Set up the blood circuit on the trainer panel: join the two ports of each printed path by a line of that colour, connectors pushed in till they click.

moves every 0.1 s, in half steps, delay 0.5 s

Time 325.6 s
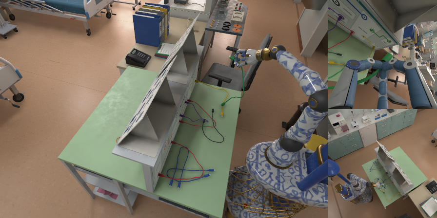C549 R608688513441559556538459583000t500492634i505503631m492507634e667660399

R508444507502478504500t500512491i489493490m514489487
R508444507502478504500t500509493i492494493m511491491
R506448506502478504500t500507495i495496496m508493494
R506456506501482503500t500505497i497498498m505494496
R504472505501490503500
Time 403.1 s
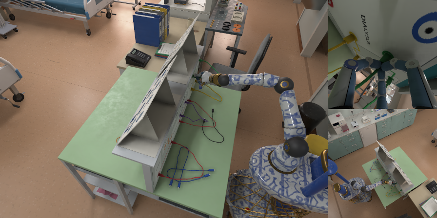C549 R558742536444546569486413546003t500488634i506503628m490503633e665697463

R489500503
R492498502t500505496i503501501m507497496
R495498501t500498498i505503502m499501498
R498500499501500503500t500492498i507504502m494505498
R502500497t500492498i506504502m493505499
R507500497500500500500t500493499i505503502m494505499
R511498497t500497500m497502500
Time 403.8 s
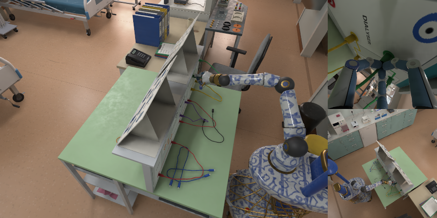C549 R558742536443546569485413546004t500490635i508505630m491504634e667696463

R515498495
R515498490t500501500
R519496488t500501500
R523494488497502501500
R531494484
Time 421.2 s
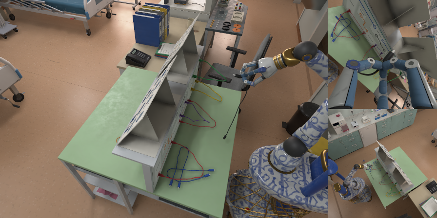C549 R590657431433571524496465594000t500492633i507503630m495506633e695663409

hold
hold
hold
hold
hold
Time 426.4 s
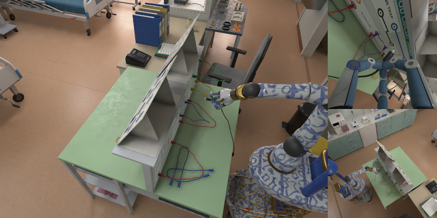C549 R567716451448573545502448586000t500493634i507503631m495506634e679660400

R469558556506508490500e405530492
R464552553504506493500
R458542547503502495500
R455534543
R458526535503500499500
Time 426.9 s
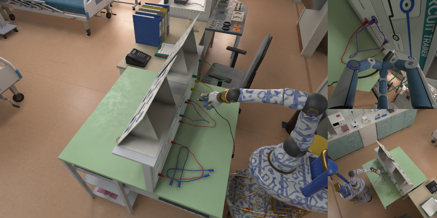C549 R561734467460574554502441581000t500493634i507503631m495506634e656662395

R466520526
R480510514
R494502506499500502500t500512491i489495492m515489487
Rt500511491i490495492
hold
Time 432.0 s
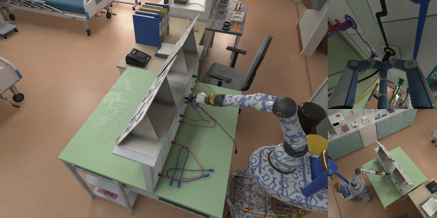C549 R543749484441557558506432573000t500493634i507503631m495506634e632672400

R470504508
R469504509i485493488
R470502508
R467500508
R495504501500500500500
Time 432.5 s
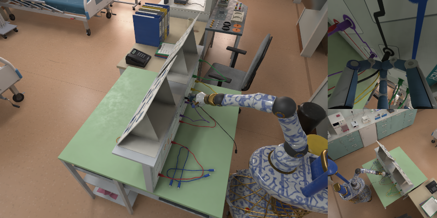C549 R543748485442557558506432574000t500493633i507503631m495506634e631673401

hold
Ri485493487
hold
hold
hold
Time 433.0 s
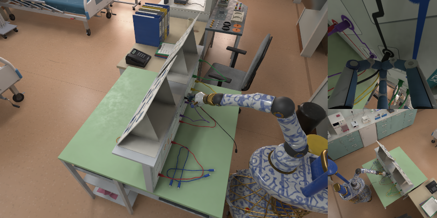C549 R541749485442558558506433574000t500492633i507502630m494505634e630674402

R495502501
R498502499t500511491i489495490m515489485
R503502499t500499496i500501497m502497493
R507500497t500489499i509507501m490503498
R512498496t500486500i511508502m487505499
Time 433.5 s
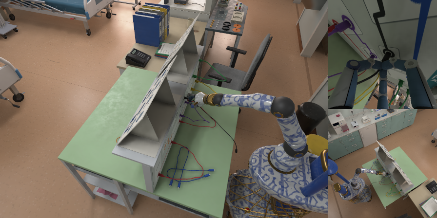C549 R542749485442558558506433574000t500493633i507503631m494506634e630673401

R516496493t500487501m485506501
R518494490498500499500t500494501m492504501
R524490484497502498500t500499500m497501500
R538488476495504497500
R551494465489508496500m501500500
R560508462482512491500m501500500
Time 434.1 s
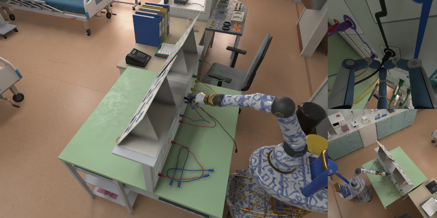C549 R543749484442558558506433574013t500484632i513507631m489507631e631673400

R566520460475516487500
R569528459470518487500
R568532461470520487500
R565532462472522488500
R565530462472522488500
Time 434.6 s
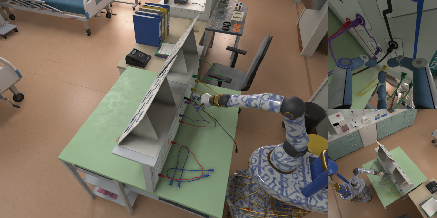C549 R552747479445561556507436577027t500479633i518510633m481511632e639668396

R566530460470520487500
R566532460470520487500
R565530462473522486500
R567530463473522486500
R567530463472522488500
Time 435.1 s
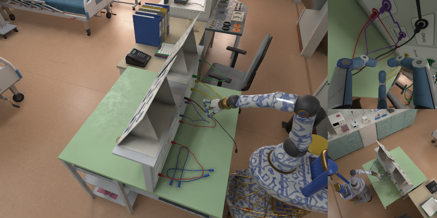C549 R571755468461579547516455588026t500479633i518511633m482511632e650664395

R565532462472522488500
R564536464473522486500
R563544465473522486500
R556556468475520487500
R549566473478518489500
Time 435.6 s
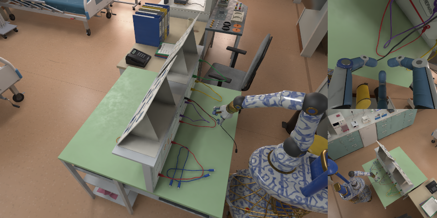C549 R592764456480594529531478592026t500479633i518511633m482511632e659661397

R535572481484514492500
R522572487490510494500
R514562492493508496500
R510546495495504497500
R508524498
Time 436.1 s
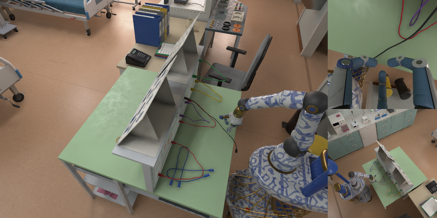C549 R607775447494599510547494588026t500479633i518511633m482511632e658662398

R503508499
R500500500
hold
hold
hold
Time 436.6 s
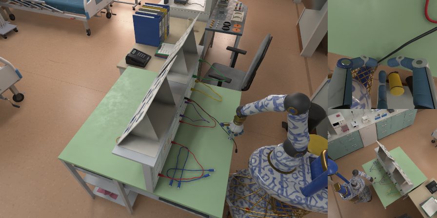C549 R614793443500600500555500584026t500479633i518511633m482511632e643667401

R502502501
R502506504
R502508504
R502508504
R505510503
R505510503
R504510505
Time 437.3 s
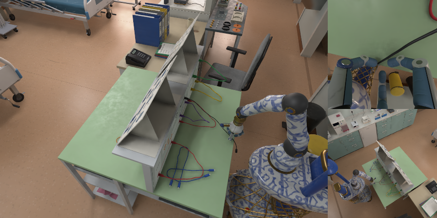C549 R614795443500600500555500584026t500479633i518511633m482511632e641667401

R502510504
R502508501
R502506501
R502506501
R500506500
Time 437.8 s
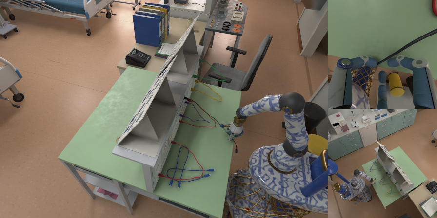C549 R615797444500600500554500584026t500479633i518511633m482511632e640668403

R500504500
R500504500
R500506500
R500506500
R500504500
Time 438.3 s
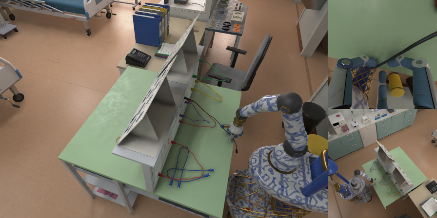C549 R616799444500600500555500584026t500479633i518511633m482511632e638669404

R500504500
R500506500
R500500500
hold
hold
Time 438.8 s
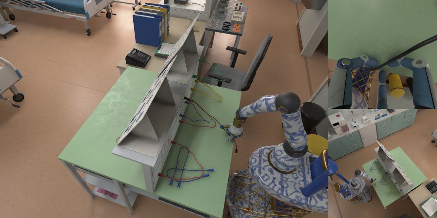C549 R616801444500600500555500584026t500479633i518511633m482511632e637670405

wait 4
Rt500505500i496498500m504498500
hold
Ri496498500m504498500
Rt500504500i496498500m504497500
Ri496498500m504497500
Rt500504500i496498500
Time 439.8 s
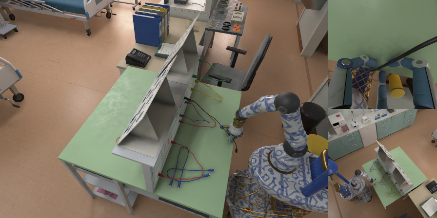C549 R616801444500600500554500584026t500479632i518511632m482511632e637670405

Rt500504500i496497500m504498500
Rt500504500i496497500m504498500
Rt500504500i496497500m504498500
Rt500504500i496498500m504498500
Rt500504500i496498500m504498500
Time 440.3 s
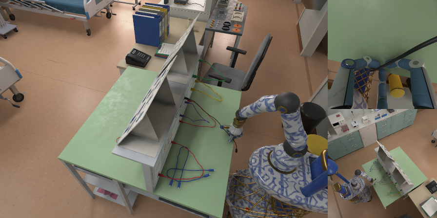C549 R616801444500600500555500584014t500486632i513508632m487507632e637670405

Rt500505500i496498500m504498500
Rt500502499i497498498m503498498
Rt500504497i494496496m506496496
Rt500506496i492495494m508495494
Rt500506496
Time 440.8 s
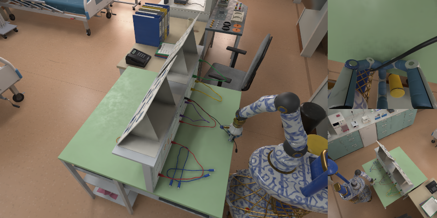C549 R616801444500600500555500584001t500491632i507504632m492504632e637670405

R500502500
R500504500
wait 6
R500502500
R500498500
R500492500
R500484500500502500500
R500478500
R500476500
R502482501
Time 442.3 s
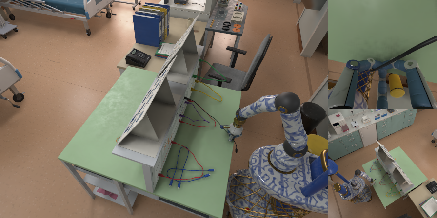C549 R616801444500600500555500584000t500493633i507504633m494504633e637670405

hold
hold
hold
hold
hold
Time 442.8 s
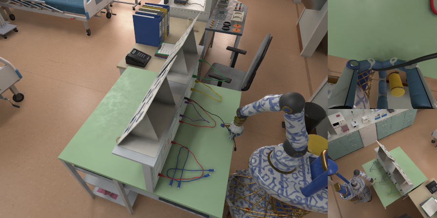C549 R616796444500600500555500583000t500493633i507504633m495504633e640668403

hold
hold
R490480501t500507495i490495493m507495494
R482462503500502500500t500508495i489494492m509495493
R478454506
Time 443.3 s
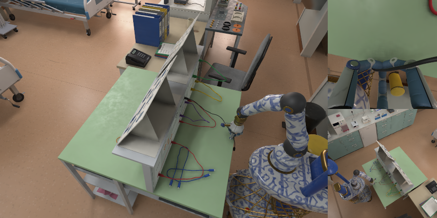C549 R616796444500600500555500583000t500493633i507504633m495504633e641668403

R477450507500502500500
R474446508500504500500m509494493
R473444507500504500500t500508494
R464446502498506499500
R455452494498508499500
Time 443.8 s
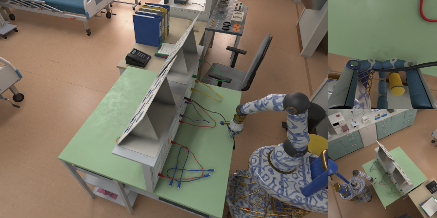C549 R613791445500600500556500583000t500493633i507504633m495504633e643667401

R442474479500510500500
R436496466500510500500
R435512461500510500500
R438520460499510502500
R439524461499512502500
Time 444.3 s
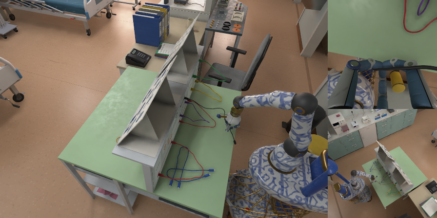C549 R605776446500600500560500580000t500493633i507504633m495504633e649664398

R439528466499512502500
R443538478499508502500
R451546492502506501500
R464550506502506501500
R475550515
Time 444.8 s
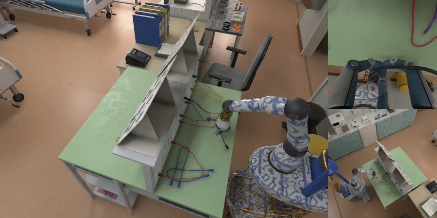C549 R588777436500600500568500574000t500493633i507504633m495504633e640668394

R480546521499502502500
R483540520
R485536517
R489532514
R492518509t500503496i493496494m504497495
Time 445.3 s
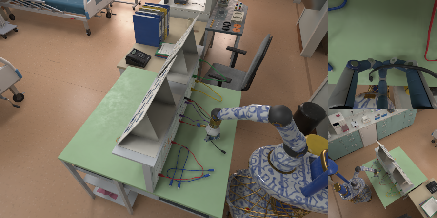C549 R575789433501600500573499569000t500493633i507504633m495504633e626676392

Rt500495498i502501497m496502498
Rt500490500i508505499m490505500
Rt500490500
hold
hold
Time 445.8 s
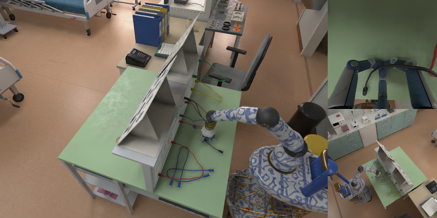C549 R570799438501600499573500568000t500493633i507504633m495504633e617684396

Rm498501500
Rt500498500i502501500m498501500
Rt500493500i507504500m493504500
Rt500487501i512507500m489506500
Rt500487501i512507501m488507501
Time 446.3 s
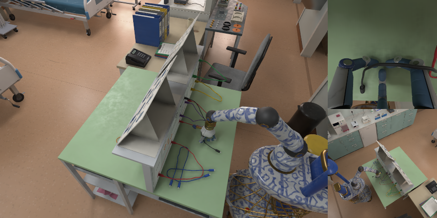C549 R570799438500600500573500568018t500482632i514508632m486508633e616684396

hold
Rt500496501
Ri502501501
hold
hold
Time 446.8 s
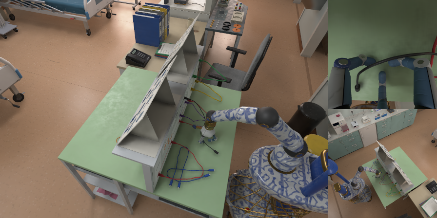C549 R570799438500600500573500568036t500473633i522513632m478513633e616684396

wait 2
R500498500
R500494500
R500488500
R502480501
R502470501
R500458500
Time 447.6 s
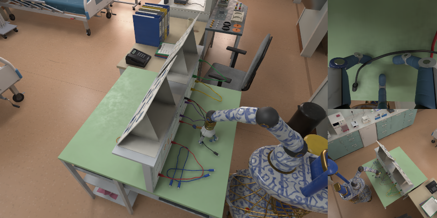C549 R570799438500600500573500568050t500467634i529517634m472516634e616684396

R500446500500502500500
R500438500
R500438500
R500446500
R500468500
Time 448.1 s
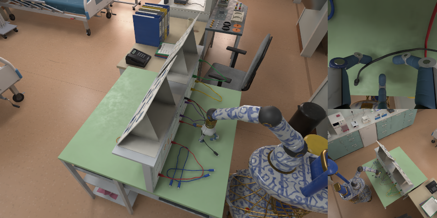C549 R570794438500600500573500568050t500467634i529517634m472516634e619682395

hold
hold
R500500500
R500498500500498500500t500503499i498499499m502499499
R501500498500494500500t500509499i493496499m507496499
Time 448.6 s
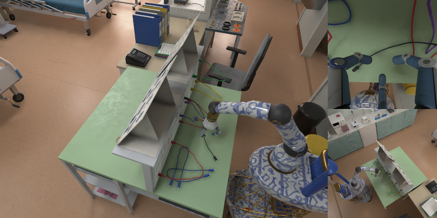C549 R570778438500600500574501567050t500467634i529517634m472516634e626676394

R502500497502490501500t500512499i490494499m510494499
R501498494504484500500i491495499m510494499
R501498494504482500500t500507500m505497500
R501500494503478502500t500501499i499500499m500500499
R502500492503474502500t500502498i497498498m502499498
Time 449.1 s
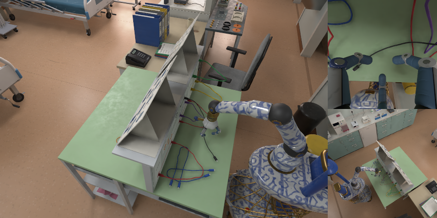C549 R570778438500600500573500568048t500468634i528516634m472516633e626676394

R503498490505468503500t500500499i498499500m502499500
R505498487505462503500t500499500i499499500m502499500
R507498485507456504500t500502499i496497498m505497498
R505498484507452504500t500500501i500499500m500500501
R505498484506450506500t500503499i496498498m503498498
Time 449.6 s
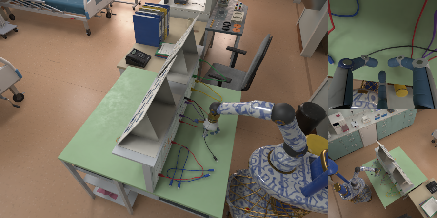C549 R571778436498600503560499580026t500480633i519511632m481511632e628674393

R505498484506450506500t500500501i501501502m499501502
R507496485507450509500m499501501
R506498483505450508500
R507498485503450507500
R507498485502448508500
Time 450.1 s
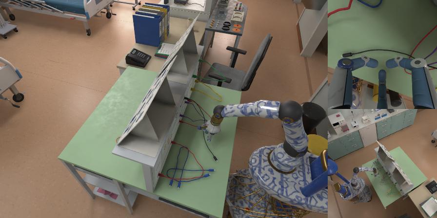C549 R572777432493600507523495597020t500481632i516509631m485509631e634671393

R507498485501448510500
R505498484501450510500
R505498484499450509500
R505498484499448509500
R505498487499448509500
